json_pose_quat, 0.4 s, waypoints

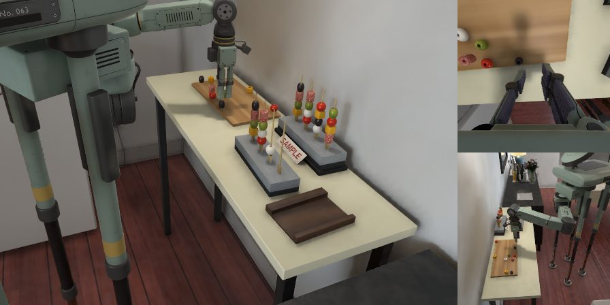R 677 41 91, -1 0 -100, -51 -86 1, 30. Base. Camera -249 -710 598, 67 52 -53, 63 -78 4
{"arm": {"position": [0.677, 0.041, 0.091], "rotation": [0.003, 0.964, -0.266, -0.003], "gripper": 0.030}, "base": [0.000, 0.000, 0.000]}

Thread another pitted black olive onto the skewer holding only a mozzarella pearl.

{"arm": {"position": [0.704, 0.065, 0.071], "rotation": [0.000, 0.964, -0.266, 0.003]}}
